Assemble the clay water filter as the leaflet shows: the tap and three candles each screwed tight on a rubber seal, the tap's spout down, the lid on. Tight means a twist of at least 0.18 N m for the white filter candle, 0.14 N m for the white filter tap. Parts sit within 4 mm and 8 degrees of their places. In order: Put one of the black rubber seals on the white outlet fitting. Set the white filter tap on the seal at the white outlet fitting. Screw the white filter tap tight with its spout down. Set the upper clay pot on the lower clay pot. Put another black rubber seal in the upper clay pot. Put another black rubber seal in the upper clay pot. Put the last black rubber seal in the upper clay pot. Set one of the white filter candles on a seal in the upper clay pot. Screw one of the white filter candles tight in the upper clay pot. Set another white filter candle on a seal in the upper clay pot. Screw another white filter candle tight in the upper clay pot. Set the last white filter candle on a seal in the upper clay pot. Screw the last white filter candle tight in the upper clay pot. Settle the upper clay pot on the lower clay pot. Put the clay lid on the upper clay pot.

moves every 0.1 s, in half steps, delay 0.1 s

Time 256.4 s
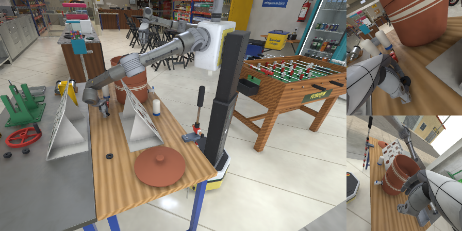C533 R444571643500600500469500405036t514525634i525577636m506577636r489543571e528543689 L391667508517598503520500402016t516471622i517426623m507453576r489457567e453566471

hold
L503498501
L503496501
hold
L504496501
L504494501
hold
Lt500497499m500500499r500499499
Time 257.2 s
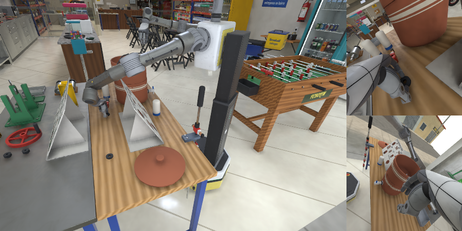C533 R444571643500600500469500405036t514525634i525577636m506577636r489543571e528543689 L391667508517598503520500402015t516471623i517426624m507453576r489457567e453566470

L503496501
L503494501
hold
hold
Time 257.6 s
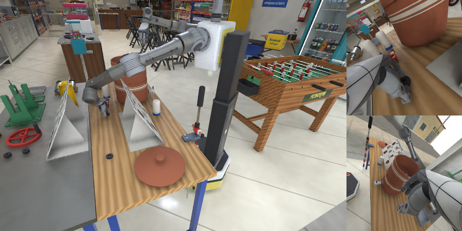C533 R444571643500600500469500405036t514525634i525577636m506577636r489543571e528543689 L391666508517598503520500402015t516471622i517426624m507453575r489456566e453565470

hold
L503494501
hold
L504492501
L504490501
L504486499
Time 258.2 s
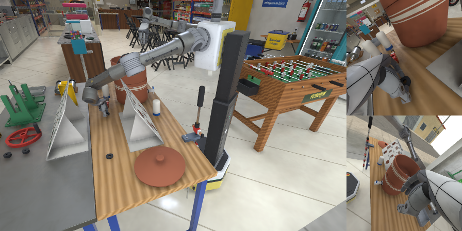C533 R444571643500600500469500405036t514525634i525577636m506577636r489543571e528543689 L391666508517598503520500402015t516471622i517426624m507453575r489456566e453565470

L503484501
L503482501e492490507
L503480501
L504482501
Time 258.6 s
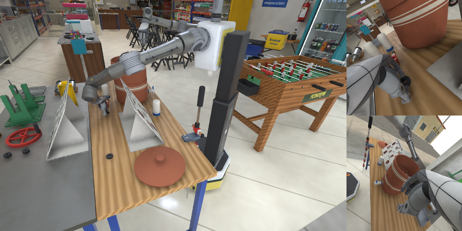C533 R444571643500600500469500405036t514525634i525577636m506577636r489543571e528543689 L391663508517598503520500402015t516471622i517426624m507453575r489456566e453562469

L504488501
L502492499
hold
hold
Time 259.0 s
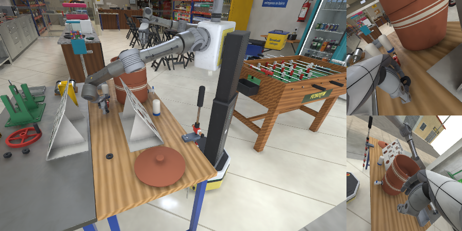C533 R444571643500600500469500405036t514525634i525577636m506577636r489543571e528543689 L391661508517598503520500402015t516471622i517426624m507453575r489456566e453560468

Lt499497500i501503499
L504496501t499497500
L504488501t499497500
L504476501t499497499
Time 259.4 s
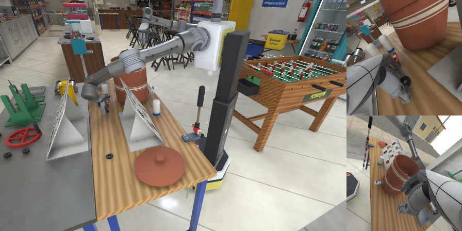C533 R444571643500600500470500405036t514525634i525577636m506577636r489543571e528543689 L391660508517598503520500402015t516471623i518426624m507453575r489456566e453560468

L503456501t499497499
L503440501t500497499i500502500
L503424501
L504416501t500498500i499501501m499500506r500501505
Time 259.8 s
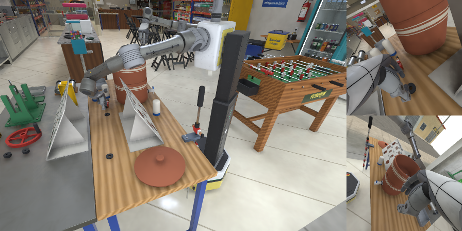C533 R444571643500600500470500405036t514525634i525577636m506577636r489543571e528543689 L391650508517598503520500402011t517468622i518429623m507453575r489456566e454554465

L503412501t501496501i500504501e506446487
L503412501
L503420501t501496500i501505500m500500501
L503454501t501495500i501506500
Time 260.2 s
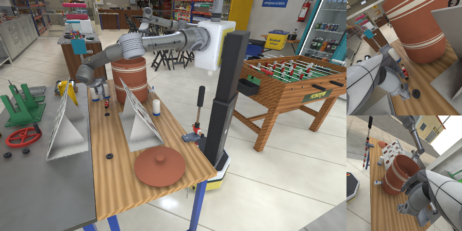C533 R444571643500600500470500405036t514525634i525577636m506577636r489543571e528543689 L391632508517599503520500402005t517464623i518432624m506453580r489457571e457541460

Lt501494500i501506500
Li500506500
L503498501500500500500t501495500i500506500
L504498501t499504500i499498500
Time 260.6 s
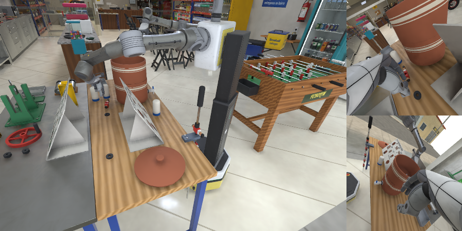C533 R444571643500600500469500405036t514525634i525577636m506577636r489543571e528543689 L390629508517598503520500402000t518458623i519439624m507453580r489457571e458538459

L504506501t499508500i499493499
L504518501498500501500t498512500i499489499
L503534501496500499500t498512500i499488500
L501548502496502499500t498512500i499489500
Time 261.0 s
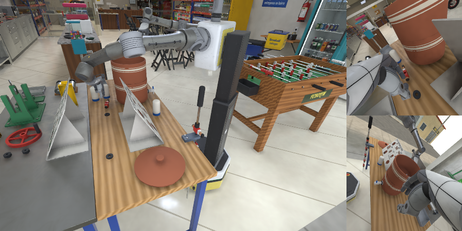C533 R445571643500600500469500405036t514525634i525577636m506577636r489543571e528543689 L391632508517598502520499402007t517466623i518432624m507453580r489457571e457540459

L501560502496502499500t498512500i498489500
L503564503494502500500
L505556502494500500500
L504544501496500499500
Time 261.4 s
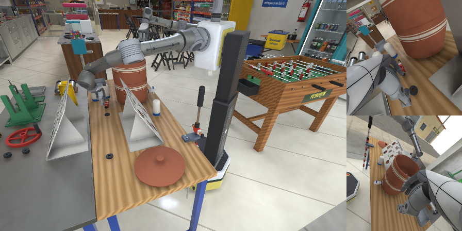C533 R444571643500600500469500405036t514525634i525577636m506577636r489543571e528543689 L390645508518598498519495402026t515479623i516419624m507453580r489457571e455548463

L504528499
L504516501e489514517
L503506501
L503502501
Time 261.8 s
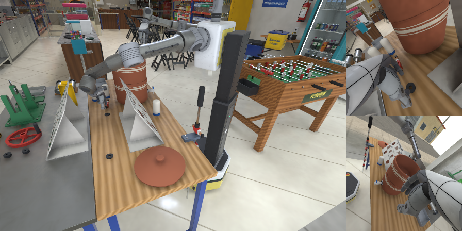C533 R444571643500600500469500405036t514525634i525577636m506577636r489543571e528543689 L391652508519598497519493402028t515480623i516419624m507453580r489457571e453552466

L503498501
hold
hold
hold
L503510501
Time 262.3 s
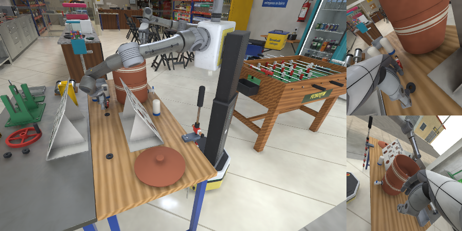C533 R444571643500600500469500405036t514525634i525577636m506577636r489543571e528543689 L391652508519598497519493402028t515480623i516419624m507453580r489457571e453552466

L503524501
L503538503498500501500
L504546501
L504540501
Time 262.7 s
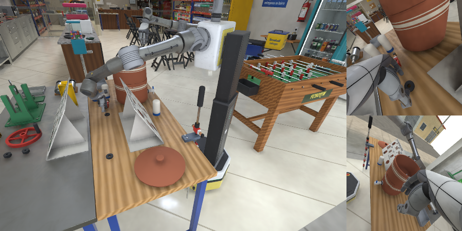C533 R444571643500600500469500405036t514525634i525577636m506577636r489543571e528543689 L390658509519598496519493402028t515480623i516419624m507453580r489457571e452556468

L503528501
L503518501
L504516501
L504510501
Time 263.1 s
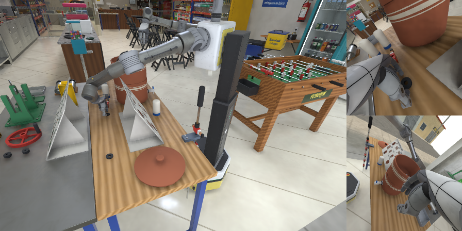C533 R444571643500600500469500405036t514525634i525577636m506577636r489543571e528543689 L390665509519598496519493402028t515480623i516419624m507453580r489457571e452563471

L503506501
L503502501
Li500499500
hold
hold
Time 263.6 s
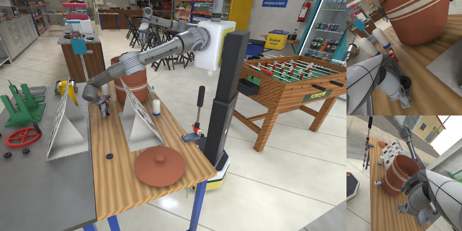C533 R444571643500600500469500405036t514525634i525577636m506577636r489543571e528543689 L390667509518598496519493402027t515480623i517419623m507453580r489457571e452564472

Lt500498500i500501501
Lt501495500i500504501
Lt500496500
Lt501495499i501505500
Lt501495500i501505500
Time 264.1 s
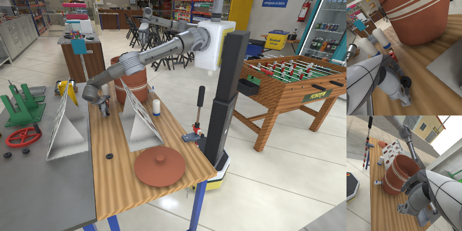C533 R444571643500600500469500405036t514525634i525577636m506577636r489543571e528543689 L390667509518598497519493402022t515476623i517422623m507453580r489457571e452564472

Li501505500
Lt500496500i500504500
Lt500500499i499500500
Lt500498499i500502499m500500499r500500499
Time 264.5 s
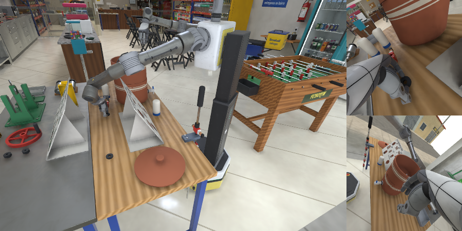C533 R444571643500600500469500405036t514525634i525577636m506577636r489543571e528543689 L390667509518598496519493402016t516472622i518426623m507453580r489457571e452564472

Lm500500497r500500497
hold
Lt500498500i500502500m500500497r500500497
Lm500500498r500499498
